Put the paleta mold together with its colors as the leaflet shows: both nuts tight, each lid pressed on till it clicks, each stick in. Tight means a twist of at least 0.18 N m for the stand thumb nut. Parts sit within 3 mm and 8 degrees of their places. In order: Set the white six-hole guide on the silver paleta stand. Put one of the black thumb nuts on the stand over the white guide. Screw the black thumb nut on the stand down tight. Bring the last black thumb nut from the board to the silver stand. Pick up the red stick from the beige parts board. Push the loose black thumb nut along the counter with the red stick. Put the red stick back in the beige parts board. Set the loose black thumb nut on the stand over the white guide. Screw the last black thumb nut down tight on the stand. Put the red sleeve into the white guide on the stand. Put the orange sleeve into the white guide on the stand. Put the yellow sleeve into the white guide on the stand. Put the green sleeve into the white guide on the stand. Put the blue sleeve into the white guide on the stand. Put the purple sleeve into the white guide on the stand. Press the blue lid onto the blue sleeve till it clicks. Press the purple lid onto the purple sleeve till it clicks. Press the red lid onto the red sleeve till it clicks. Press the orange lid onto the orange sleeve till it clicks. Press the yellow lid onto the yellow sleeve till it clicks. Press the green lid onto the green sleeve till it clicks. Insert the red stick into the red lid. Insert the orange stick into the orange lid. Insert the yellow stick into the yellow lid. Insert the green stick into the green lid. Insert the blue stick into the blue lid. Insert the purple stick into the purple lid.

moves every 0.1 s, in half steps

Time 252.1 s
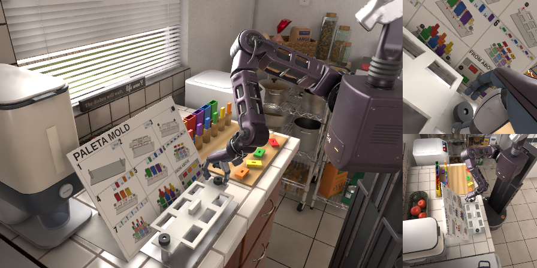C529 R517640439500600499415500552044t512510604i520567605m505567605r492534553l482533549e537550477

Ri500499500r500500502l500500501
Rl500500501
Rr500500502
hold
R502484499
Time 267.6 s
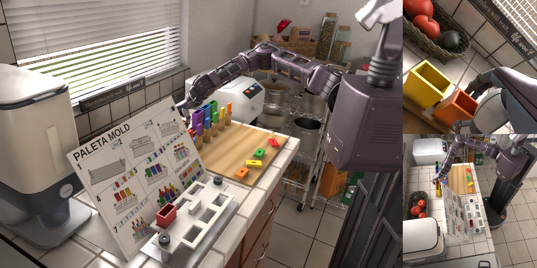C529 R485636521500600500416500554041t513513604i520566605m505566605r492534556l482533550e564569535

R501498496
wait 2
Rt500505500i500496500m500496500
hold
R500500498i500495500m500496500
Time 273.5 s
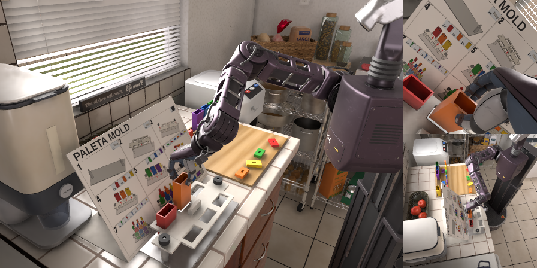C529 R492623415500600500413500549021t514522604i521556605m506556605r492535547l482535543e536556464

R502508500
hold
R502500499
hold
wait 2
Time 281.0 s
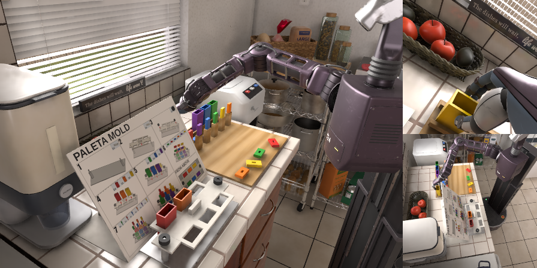C529 R477636508491598485417501556025t513520605i520557606m505557606r492534556l482532550e558569530

R502450499t500502500i500499500m500499500
R505420495t501510498i499496499m500496498r500500499l500501499
R514400493t502518494i499493497m500493496r500500497l500500498e519454507
R533396485t502522493i499490497m499490496
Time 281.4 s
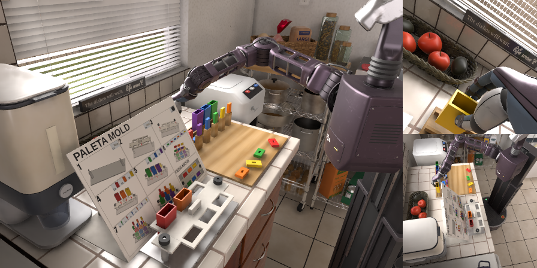C529 R478622508490598485417500557022t513521605i520556605m506556605r492534555l482533549e561563531

R553408478500498500500i499490497l501500498
R576434469t501521493i499488497m499489496r500500498l501501498
R592460461r500500498
R598480448r500500498l500500498e540486520
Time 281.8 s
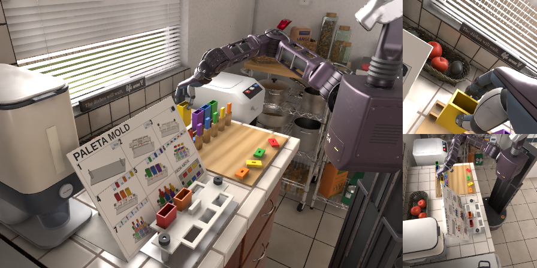C529 R492607502490598485417500556021t512522604i520555605m505556605r492534552l483533547e570558537

R590494436500498498500
R575500416t502521493r500500498l500500498e497474489
R551502402e468456463
R530502388e448436437
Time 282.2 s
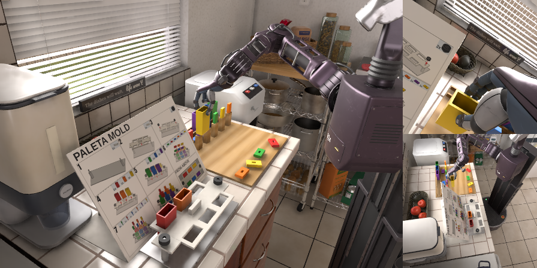C529 R507607487490598485417500555021t512522604i520555606m505556605r492534550l482533545e570552534

R513502384500498498500r500501498l500501499e438430417
R500502385e436438403
R493502387e440446394
R487502387498498500500e447456390
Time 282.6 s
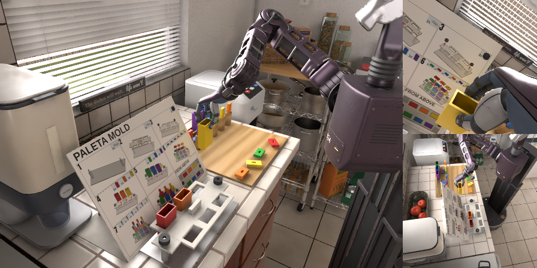C529 R508607463491599486416500555021t512522604i520555606m505556605r492535548l482534544e557539514

R485506389t503521493i498489496r499501499l500501499e451476393
R483514388e452494395
R484526393500498500500e455504392
R486540408e462518406
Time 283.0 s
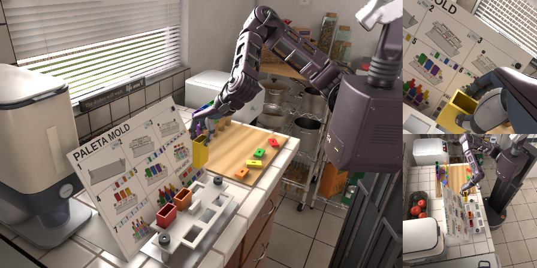C529 R504610441491599485416501554021t513522604i520555605m505556605r491535547l482535543e547536492

R490552425e464532423
R495550453e473534452
R499538479e483526477
R501522494e492514492
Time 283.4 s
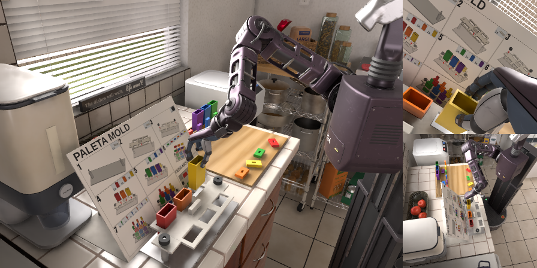C529 R502620430491599485415501553021t513522604i520555605m505555605r491535547l482535543e541542480

hold
hold
hold
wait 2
R500498500
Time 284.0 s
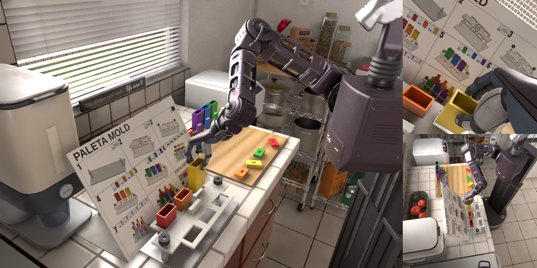C529 R502621430491598485415501553021t513522604i520555605m505555605r491535547l482535543e541542480

hold
hold
hold
R502502499500498500500
R502506499500496500500
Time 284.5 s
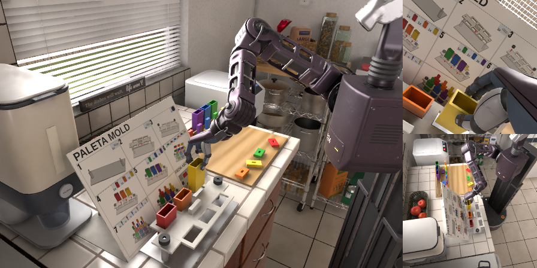C529 R502621431491598485415501553021t513522604i520555605m505555605r491535547l482535543e541542480

R502506499500496500500
R502506499
R503508497
R503512497t501521493m500490497r500501500
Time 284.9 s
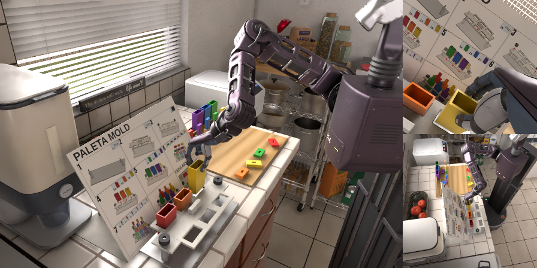C529 R502623431492598485414501551021t513522604i520555605m505555605r491535547l482535543e540544481

R500514498
R500512498
R502506499
hold
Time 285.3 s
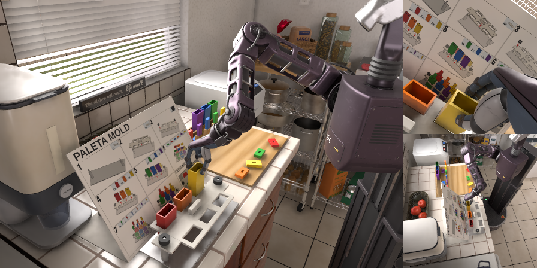C529 R502625431492598485414501551021t512522604i520555605m505556606r491536547l482535543e539545480

R502500499
hold
hold
R502514499
R502530499
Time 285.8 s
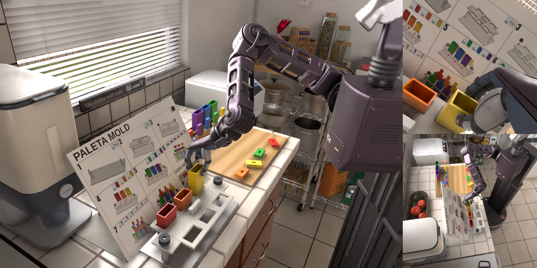C529 R502627431492598485414501552021t512522604i520555605m505556606r491536547l482535543e539546480

R502540499
R501540496
R503536497
R502526499
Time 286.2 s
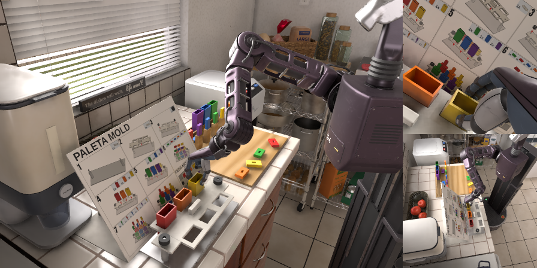C529 R502635430492598485414501551021t512522604i520555605m505556606r491536547l482535543e536552479

R502516499e493524504
R502510499t502516496i499491498m500492497e494522509
Rt501506499i500497499m500497499e496514507
R502500499t500499500i500501500m500501500
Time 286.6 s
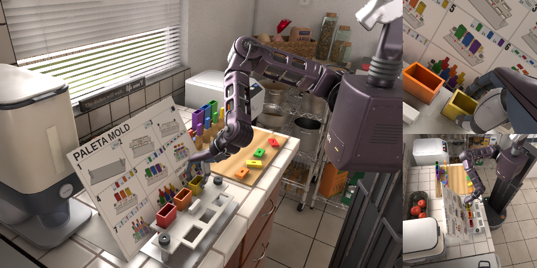C529 R502637431491598485414501551023t513521605i520556605m506556606r491536547l482535543e535555480

Rt500497500i500503500m500503500
Rt499495500i500505500m500505500
Rt500492500i500509500m500509500r500498502l500498502
Rt500495500i500507500m500507500r500499503l500499502
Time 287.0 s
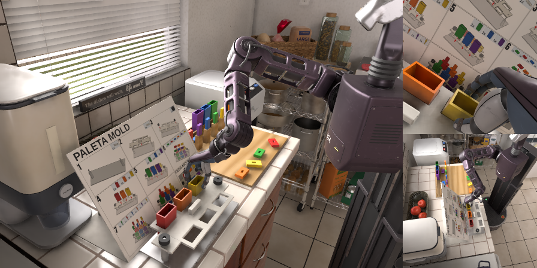C529 R502637431492598485414501551036t512514605i520563605m506563606r491535548l482534544e535556480

Rt500498500i500503500m500503500r500498506l500498505
R500498498l501499503
Rr500500503l500500501
Rr500500502l501500501
Rr500500502l501499502
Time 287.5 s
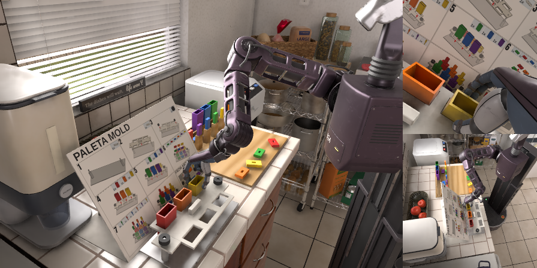C529 R502637431492598485414501551038t512514605i520564605m506565606r491534554l482533548e535556480

hold
hold
R502478499l500500501
R503454503t500499500i500502500m500501500
R504442524l500501501
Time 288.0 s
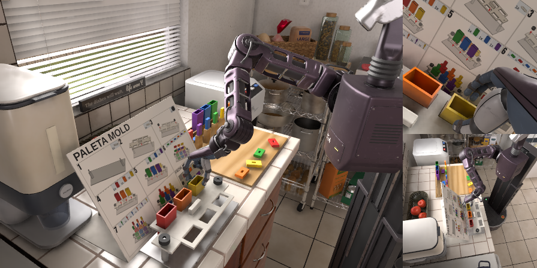C529 R502633431491598485414501552039t512514605i520565605m506565606r491534555l482532550e536553481

R508444549500500502500
R512456577e534462579
R513470598498500501500e540472595
R514482609498502501500e546486604
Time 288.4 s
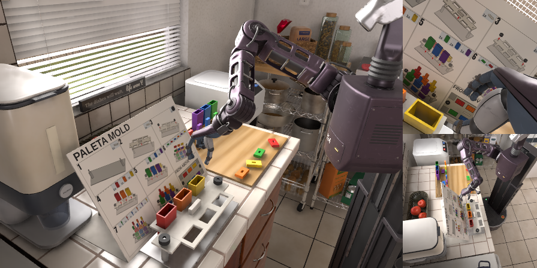C529 R504623446490598484414500551041t512513605i520566605m506566606r491534555l482533550e543546497

R514490609498502501500e553494608
R516494609498502501500e562504606
R514496607498502501500e569522612
R514496607498502501500e578552618
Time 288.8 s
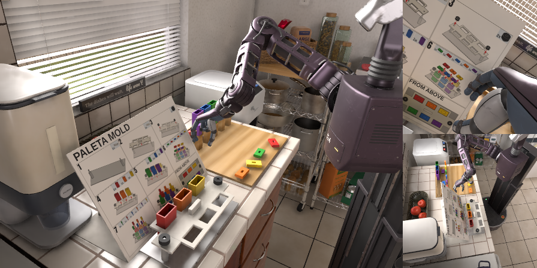C529 R506622468489598481415500553041t512513605i520566605m506566606r491534555l482533550e555547519

R514496611498502501500e591564615
R514496611497502503500e598572601
R514494609497500503500e606572586
R515494611498500501500e607572568
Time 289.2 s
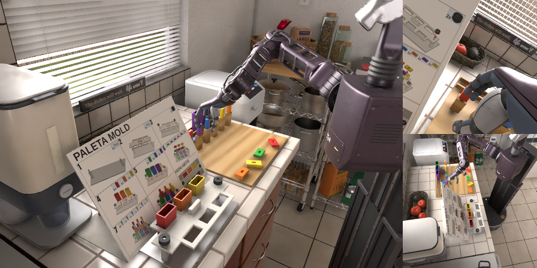C529 R509621491487597479415500553041t512513605i520566605m506566606r491534555l482533550e575561540

R515494611498502501500e606566553
R514496611498502501500e598552537
R514496611497502503500e591542525
R512494610
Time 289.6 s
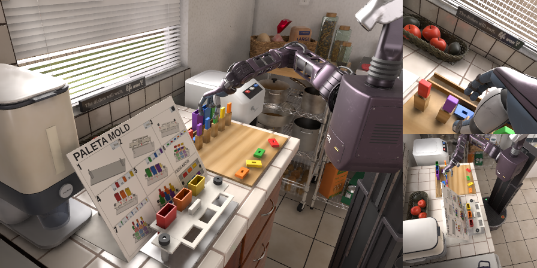C529 R512620514486596476416501554041t512513605i520566605m506566606r491534555l482533550e596572549

R514494611497502503500
R514494611
R514496611498502501500
R512496608498502501500
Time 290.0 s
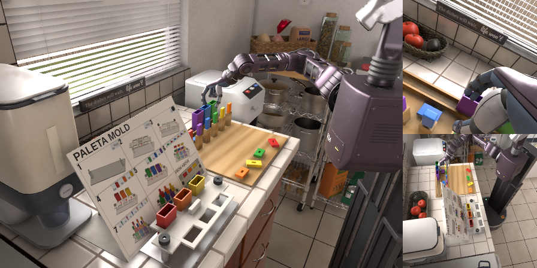C529 R515619538484595474416501555041t512513605i520566605m506566606r491534555l482533550e608579550

R512498608497502503500
R514502609
R512510608500500502500
R511526604500500502500
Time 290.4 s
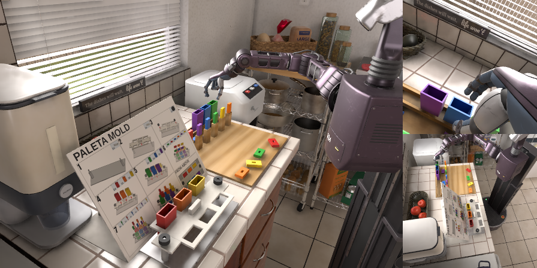C529 R517620560482594472417501555041t512513605i520566605m506566606r491534555l482533550e612580550

R510542591500502502500
R509558564500502502500
R505564536
R501558513
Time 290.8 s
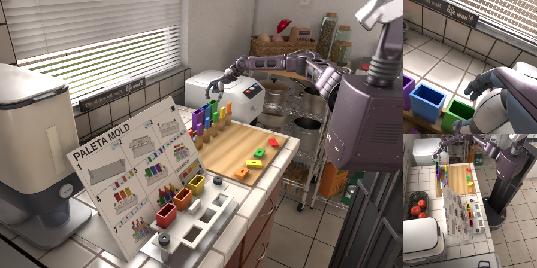C529 R519631575481594471417500555041t512513605i520566605m506566606r491534555l482533550e609580550

R500544500
R501522496
hold
hold
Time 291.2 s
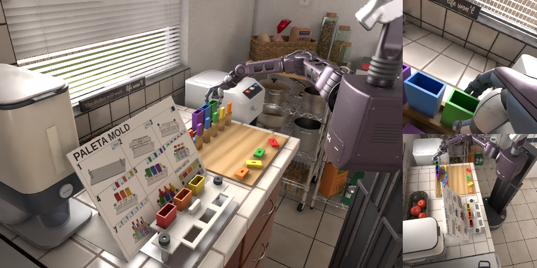C529 R519637575481594471417500556041t512513605i520566605m506566606r491534555l482533550e607579550

hold
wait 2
R499498496
R498498493
hold
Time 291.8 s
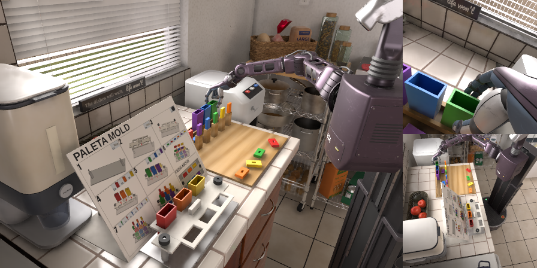C529 R519637575481594471417500556041t512513605i520566605m506566606r491534555l482533550e607579550

hold
hold
R499498498t500506500i500495500m500494500
R497496497500498500500
Ri500495500m500494500
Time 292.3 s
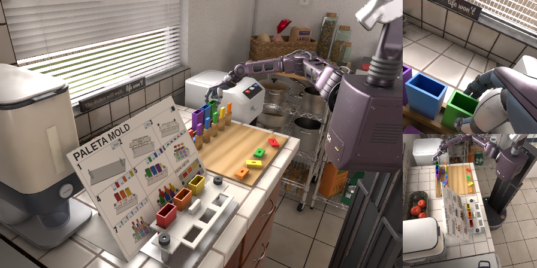C529 R518636575481594471416500555031t512517605i520562605m506561606r491534555l482533550e606579550

Rt500505500i500495500m500494500
Rt500505500i500495500m500494500
R500494498t500505500i500495500m500494500
R500474498t500500499i500495500m500499499
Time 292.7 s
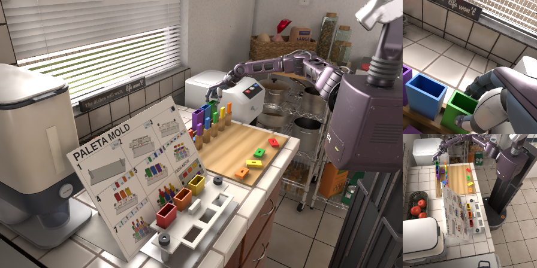C529 R518636575481594471416500555024t512520605i520557606m506556607r491534555l482533550e606579550

R500450498t500500499i500494500
R501418496t501508498i499498499m499495498
R501396494t502518496i499496498m499491497r500500498l500500498
R501394494t503525493i498493497m499488496
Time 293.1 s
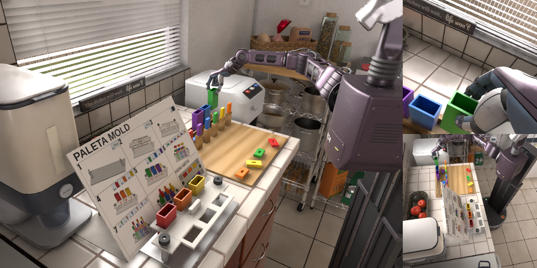C529 R518618575481594471416500555022t513521604i520556605m505555605r491534554l482533549e609579550

R499404487i499490497r500500497l501500498
R496430460t502522493m500488495l501500498
R494454426t501522493r500500498
R492478401r500500498l500500498
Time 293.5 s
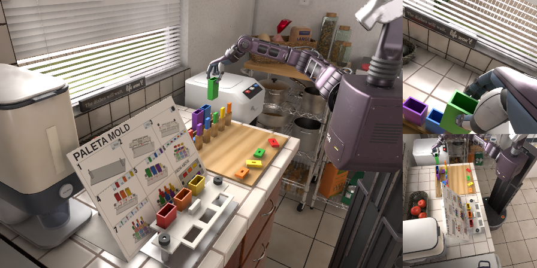C529 R517606565481594472417500555021t513521605i521555605m506555606r492534552l483533547e610578550

R491492388500498500500r500500498l500500498
R488502382
R488504382r500500498l500501498
R488506382
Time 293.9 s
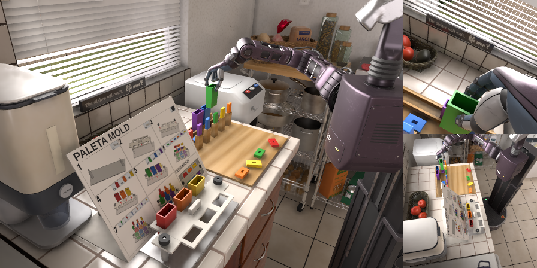C529 R515606542481594472416500555021t512521605i521555605m506555606r492534549l482534545e610578550

R490504382
R490506382r500501499l500501499
R488504382
R488506384e444474492
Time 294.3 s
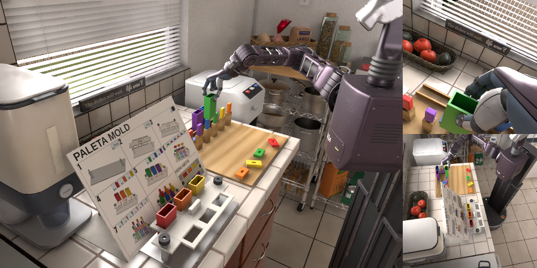C529 R513607518481594472416500555021t512521605i521555605m506555606r492534548l482535544e602575550

R488504382e433466487
R490504382m498487495r500501499l500500499e424462481
R490504382e414466472
R490506382499498498500e410464465
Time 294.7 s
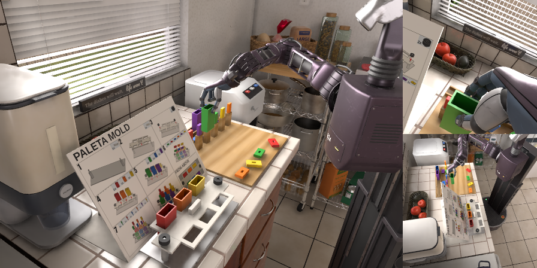C529 R511608494481594472416500554021t512521605i520555605m505555606r492535547l482535543e586567546

R490506384e407454452
R491504380e403440436
R490504382e408430423
R490504384e414428408
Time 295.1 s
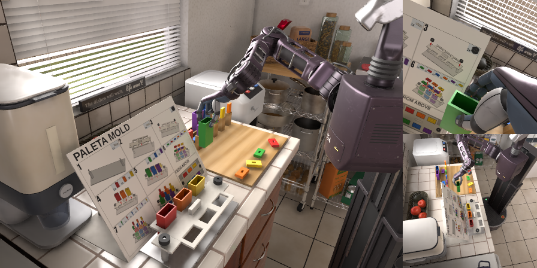C529 R508610470482594471416501554021t512521605i520555605m504555606r492535547l482535543e566556533

R492504385e422432398
R492504383e428446391
R492504383e437456381
R492504383e447468384
